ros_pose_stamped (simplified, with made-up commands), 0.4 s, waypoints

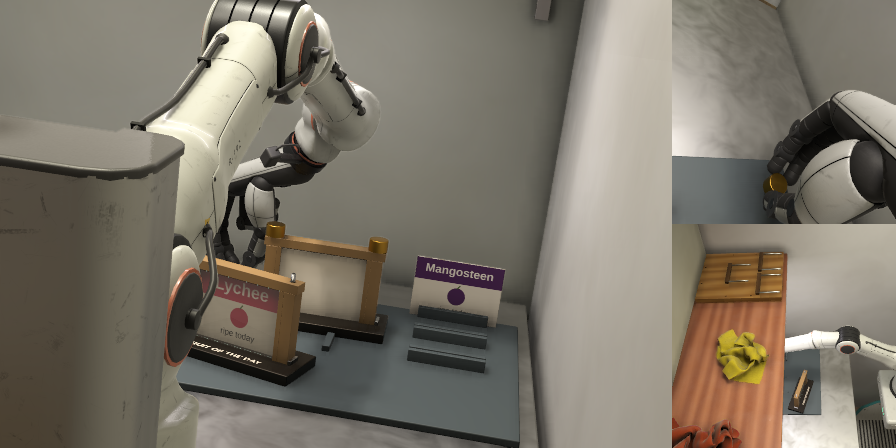R 826 60 51, 2 3 -100, 53 85 4, 17, tips 22 48 176, 34 87 178, 9 86 178, -14 57 89, -30 56 80. Base. Camera -702 -246 563, 96 11 -27, 14 -98 12
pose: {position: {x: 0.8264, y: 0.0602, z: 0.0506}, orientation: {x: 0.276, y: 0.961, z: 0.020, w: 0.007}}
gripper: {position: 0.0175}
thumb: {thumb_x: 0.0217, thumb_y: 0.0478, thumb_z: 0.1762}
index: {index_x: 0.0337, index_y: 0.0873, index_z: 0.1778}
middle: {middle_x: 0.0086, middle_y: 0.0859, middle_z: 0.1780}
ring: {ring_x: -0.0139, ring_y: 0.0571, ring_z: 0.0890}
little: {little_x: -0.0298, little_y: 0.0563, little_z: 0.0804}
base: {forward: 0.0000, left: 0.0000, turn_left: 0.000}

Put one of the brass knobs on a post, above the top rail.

pose: {position: {x: 0.7953, y: 0.0616, z: 0.1108}, orientation: {x: 0.158, y: 0.987, z: 0.020, w: 0.006}}
gripper: {position: 0.0029}
thumb: {thumb_x: 0.0227, thumb_y: 0.0608, thumb_z: 0.1723}
index: {index_x: 0.0329, index_y: 0.0810, index_z: 0.1759}
middle: {middle_x: 0.0086, middle_y: 0.0789, middle_z: 0.1750}
ring: {ring_x: -0.0137, ring_y: 0.0582, ring_z: 0.0822}
little: {little_x: -0.0296, little_y: 0.0577, little_z: 0.0749}
base: {forward: -0.0002, left: 0.0001, turn_left: 0.000}
